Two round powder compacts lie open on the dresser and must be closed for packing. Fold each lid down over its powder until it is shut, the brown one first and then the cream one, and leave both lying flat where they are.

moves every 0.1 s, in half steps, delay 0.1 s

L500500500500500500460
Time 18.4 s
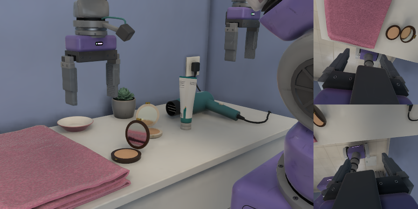C514 R556521469500600500569500573094e612435427 L466538415500600500569500573094e500448356

L506504512500498500460
L513510530500496500460
L522520555500496500500
L534530575500494500460
L539534589502492500460
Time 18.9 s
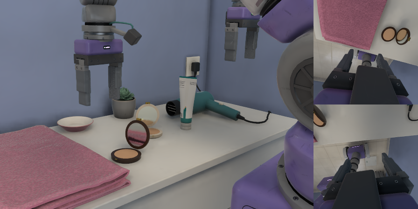C514 R556521469500600500569500573094e612435427 L470541424500600500566500575064e501450361

L543536595502490500465
L543540595502490498500
L541542595502490498500
L539544591502492500500
L537544585502492500500
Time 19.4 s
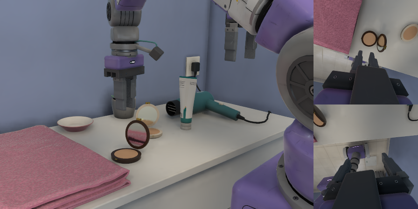C514 R556521469500600500569500573094e612435427 L482552450501600501559499581022e505464382

L532538571502492500500
L522528551502494500500
L511518526
hold
L500500502500500500500
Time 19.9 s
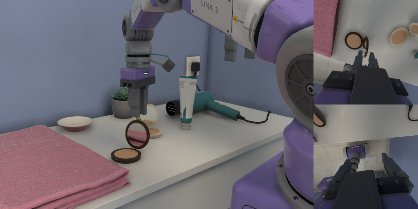C514 R556521469500600500569500573094e612435427 L488560464501600502555498583022e510480395

hold
hold
L500504500
L500520500
L500540500
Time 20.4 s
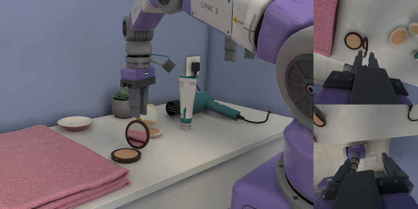C514 R556521469500600500569500573094e612435427 L488561464501600502555498583022e510480395

L500556500
L498562500
L498564500
L498558498502500498500
L500532500514500492500
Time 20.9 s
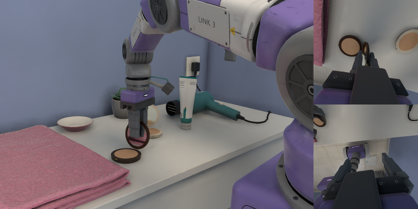C514 R556521469500600500569500573094e612435427 L488576464501600501555498583022e510488397

L502504502526500485500
L498490498533500479500
L498492496533500477500
L496492494533500479500
L494490492527500483500
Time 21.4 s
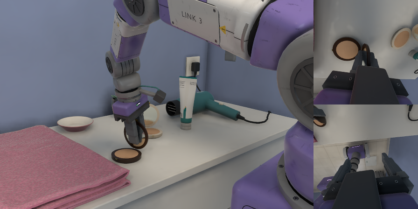C514 R556521469500600500569500573094e612435427 L488578463517595526553469579022e498484388

L490474486504500496500
L487456480482500511500
L491446482469500519500
L489450482469500521500
L481476473479500515500
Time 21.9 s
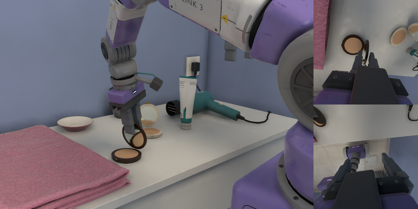C514 R556521469500600500569500573094e612435427 L485568459513597519554477581022e497477384

L473506461488500508500
L471526455492500504500
L473532461494500504500
L477538465494500504500
L481540469494500504500
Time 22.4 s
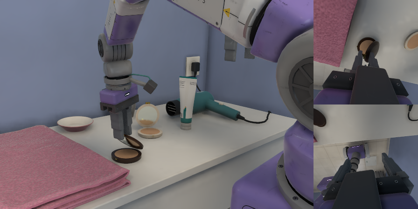C514 R556521469500600500569500573094e612435427 L478571449506599510555489583022e499474384

L485538476
L489534484496500502500
L494530490
L498524496
L498522498
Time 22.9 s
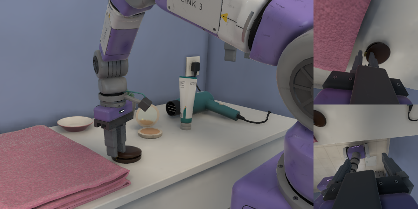C514 R556521469500600500569500573094e612435427 L475581444504600506555493583022e497478384

L498524498
L500528498
L500536498
hold
L500536498
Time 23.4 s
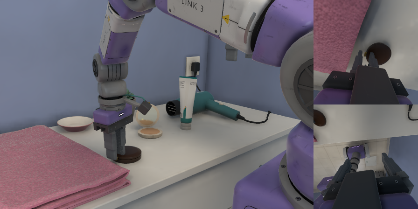C514 R557520468500600500569500573094e612435427 L475582444504600508555491583022e496480385

hold
hold
R482508511500516502460 L500518498
R467514521500534506460 L498498496496498502540
R453522529500544508460 L496464494496498502540
R445524532500550508500 L492430490498500502540e503456478
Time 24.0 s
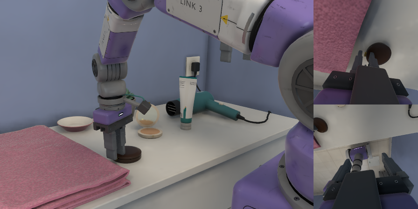C514 R553522471498600500577501564094e610436429 L475582444505600507555492583022e496479384

R435528536500554510500 L487418482500500502540e497450468
R429534540502556510460 L479428473498500500540
R427538544502560510460 L477450473498500500540
R427538544502562512500 L481470479500500500532
R429536544502564512500 L490486488
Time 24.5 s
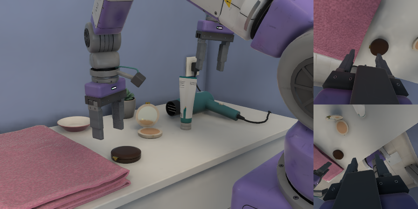C514 R536531481490599503598509517047e596442439 L470564439504600506555493583072e496468376

R429536544502566512500
R429538544502566512500
R431540544502566512500
R431540544502566512500
R431540544502564512500
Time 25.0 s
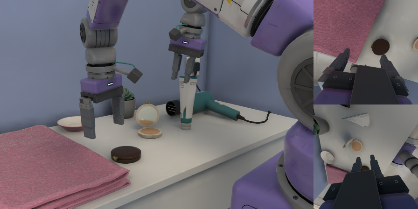C514 R516541493485598512588519457028e579452444 L469562437504600506555493583094e496466375

R433542544502560512500
R437544542502558512500
R443544536502556510500
R449538530502552510500
R463530525502546508500
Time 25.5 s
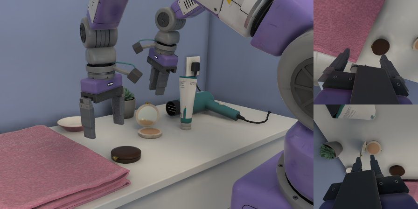C514 R498553505485596522549527417028e560469445 L469562437504600506555493583094e496466375

R477520517502538508500
R490510508500522506500 L500500500
R496502502500508502500
hold
hold
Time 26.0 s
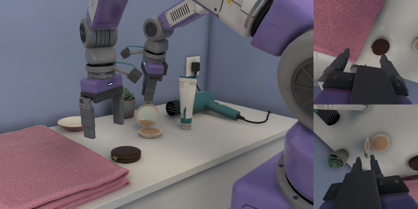C514 R493558508486596526522529407028e553479444 L469562437504600506555493583094e496466375

R500500502
R498504504
R498522506
R498544508
R496560512
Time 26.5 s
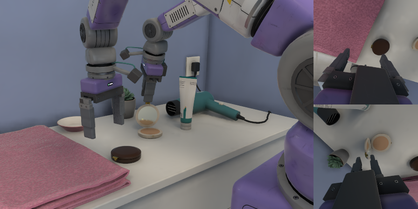C514 R492559509486595526523529407028e552480445 L469562437504600506555493583094e496466375

R495564516
R498566514
R498562510504500500500
R496534506516500505500
R498504502530500507500
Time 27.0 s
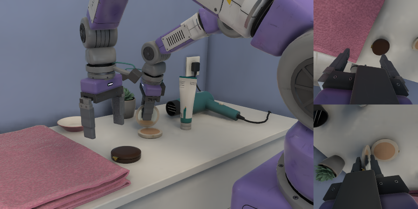C514 R491577512486595527523530407028e550495447 L469562437504600506555493583094e496466375

R500488496536500509500
R504486490530500507500 L500500498
R507474482506500500500
R509462474480502491500
R513454474466502487500e535484535
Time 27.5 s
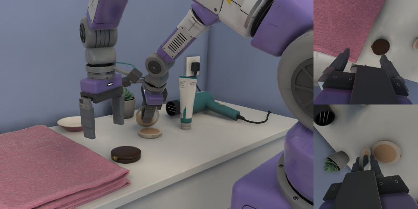C514 R492574510482586547521550416028e546482438 L469562437504600506555493583094e496466375

R513454478464502487500e531500537
R508468488478502491500e517506525
R500488496492500496500e506506508
Re500506502
R500502500
